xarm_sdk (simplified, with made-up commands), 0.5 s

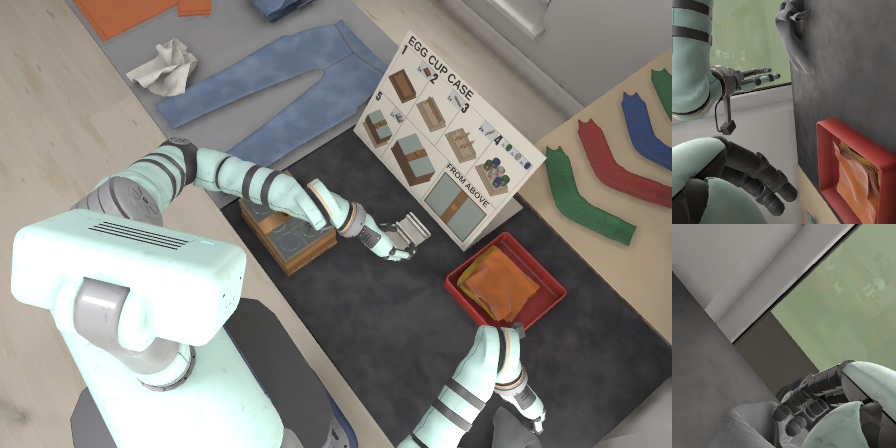R 453 -295 104, -1 -3 -100, 11 -99 3, 43, tips 12 12 104, 18 68 105, 3 67 105. L 450 79 203, 77 -3 -64, 3 100 -1, 37, tips 13 -15 104, 18 -64 105, 3 -64 105. Base. Camera 87 -229 1228, 24 36 -90, 82 -57 0
right.set_servo_cartesian([452.7, -295.4, 104.4, 178.1, 0.7, 6.5])
right.set_gripper_position(454)
right.move_thumb(12.2, 11.8, 104.3)
right.move_index(18.1, 67.6, 105.4)
right.move_middle(3.1, 67.2, 105.4)
left.set_servo_cartesian([449.8, 79.4, 202.6, -179.6, 50.1, 178.6])
left.set_gripper_position(391)
left.move_thumb(12.7, -14.5, 104.3)
left.move_index(17.8, -64.3, 105.5)
left.move_middle(3.2, -64.2, 105.4)
base.move(0.0, 0.0, 0.0)

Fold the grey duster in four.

right.set_servo_cartesian([453.5, -311.6, 69.1, 177.8, -0.1, 6.9])
right.set_gripper_position(455)
right.move_thumb(12.3, 12.3, 104.3)
right.move_index(18.1, 67.0, 105.4)
right.move_middle(3.1, 67.3, 105.4)
left.move_thumb(12.7, -14.3, 104.3)
left.move_index(17.8, -63.5, 105.5)
left.move_middle(3.3, -64.2, 105.4)
base.move(0.0, 0.2, 0.0)
